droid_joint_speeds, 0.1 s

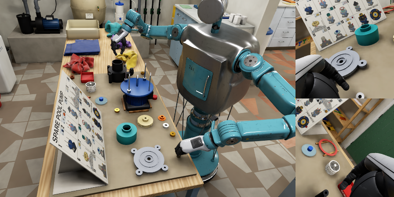R joints 19 71 19 130 70 -93 32, 427 -389 214, -1 0 -100, 100 0 -1, 10, tips 15 29 124, 16 65 125, 6 43 74. L joints 56 76 -58 110 89 -42 12, 482 297 63, -11 -32 -94, -94 34 0, 14, tips 15 -27 124, 15 -67 125, 6 -43 74. Torso joints 244. Base. Camera 954 649 735, -48 -65 -59, -83 55 7

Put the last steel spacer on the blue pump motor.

[0.00, 0.00, 0.00, 0.00, 0.00, 0.00, 0.00, 0.90, 0.000, 0.000, 0.000, 0.000, 0.000, 0.000, 0.000, 0.000, 0.000, -0.14, -0.17, -0.10, -0.01, -0.34, 0.17, 0.20, 0.86, 0.000, 0.000, 0.000, 0.000, 0.000, 0.000, 0.000, 0.000, 0.000, 0.000, 0.000, 0.000, 0.00]
